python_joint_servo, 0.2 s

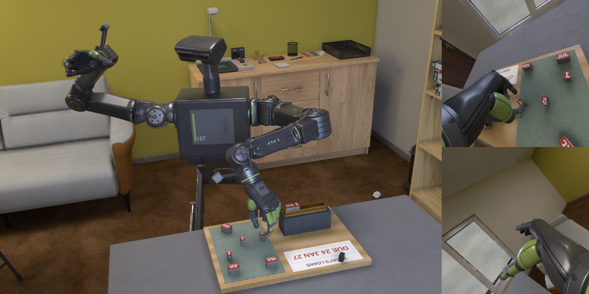R joints 16 102 45 125 67 -62 131, 382 -317 525, 83 55 -2, 54 -81 22, 96, tips 15 -12 123, 21 106 124, 4 106 125, -13 107 122, -28 104 102. L joints 102 29 -101 89 65 -94 103, 576 180 66, 0 0 -100, -71 -70 0, 21, tips 15 -22 124, 15 -72 126, 7 -44 74, -10 -40 66, -21 -39 60. Torso joints 291. Base. Camera 1630 185 820, -90 -9 -42, -7 100 -6
right.servo_j([0.274, 1.785, 0.792, 2.176, 1.176, -1.082, 2.294])
right.gripper.move(0.096)
right.move_thumb(0.015, -0.012, 0.123)
right.move_index(0.021, 0.106, 0.124)
right.move_middle(0.004, 0.106, 0.125)
right.move_ring(-0.013, 0.107, 0.122)
right.move_little(-0.028, 0.104, 0.102)
left.servo_j([1.784, 0.513, -1.761, 1.560, 1.128, -1.640, 1.803])
left.gripper.move(0.021)
left.move_thumb(0.015, -0.022, 0.124)
left.move_index(0.015, -0.072, 0.126)
left.move_middle(0.007, -0.044, 0.074)
left.move_ring(-0.010, -0.040, 0.066)
left.move_little(-0.021, -0.039, 0.060)
torso.move(0.291)
base.move(0.000, 0.000, 0.000)

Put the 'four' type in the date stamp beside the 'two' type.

left.servo_j([1.768, 0.495, -1.742, 1.540, 1.131, -1.699, 1.957])
left.move_index(0.015, -0.071, 0.126)
